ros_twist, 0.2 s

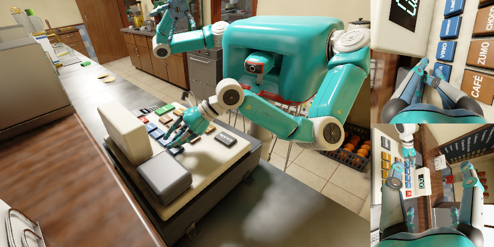R 410 -164 1361, 74 58 -35, 68 -64 37, 126, tips 0 -73 123, 72 0 123, 0 72 123, -72 0 123. L 619 48 1081, 65 -45 -62, -65 -75 -14, 0, tips 0 -21 112, 18 0 131, 0 -25 130, -18 0 131. Camera 829 423 1445, -47 -66 -59, -77 63 -11

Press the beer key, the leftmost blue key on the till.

right_twist: {linear: {x: 0.000, y: 0.000, z: 0.000}, angular: {x: 0.00, y: 0.00, z: 0.00}}
right_gripper: {position: 0.126}
right_thumb: {thumb_x: 0.000, thumb_y: 0.000, thumb_z: 0.000}
right_index: {index_x: 0.000, index_y: 0.000, index_z: 0.000}
right_middle: {middle_x: 0.000, middle_y: 0.000, middle_z: 0.000}
right_ring: {ring_x: 0.000, ring_y: 0.000, ring_z: 0.000}
left_twist: {linear: {x: 0.002, y: -0.001, z: 0.014}, angular: {x: 0.00, y: 0.00, z: 0.00}}
left_gripper: {position: 0.000}
left_thumb: {thumb_x: 0.000, thumb_y: 0.004, thumb_z: -0.001}
left_index: {index_x: 0.000, index_y: 0.000, index_z: 0.000}
left_middle: {middle_x: 0.000, middle_y: 0.000, middle_z: 0.000}
left_ring: {ring_x: 0.000, ring_y: 0.000, ring_z: 0.000}
